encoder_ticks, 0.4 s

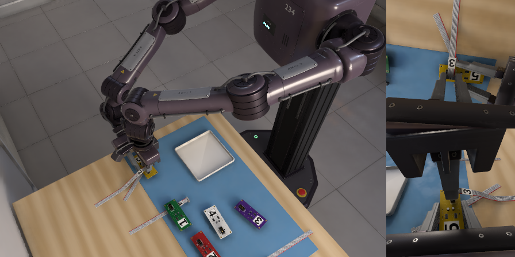R joints 67 11 -103 33 -37 53 -150, 594 1 18, -10 82 -57, 99 13 1, 39. L joints 83 -3 -110 40 -72 10 -37, 595 26 52, 0 0 -100, 12 -99 1, 16. Torso joints 741. Base. Camera 770 624 1069, -30 -52 -80, -87 49 0
2814,2178,881,2427,1622,2647,339,39,2997,2009,799,2500,1231,2165,1627,16,741,0,0,2048

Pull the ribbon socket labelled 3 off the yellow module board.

2815,2184,885,2440,1618,2636,340,29,3008,2014,805,2514,1220,2164,1632,0,741,0,0,2048
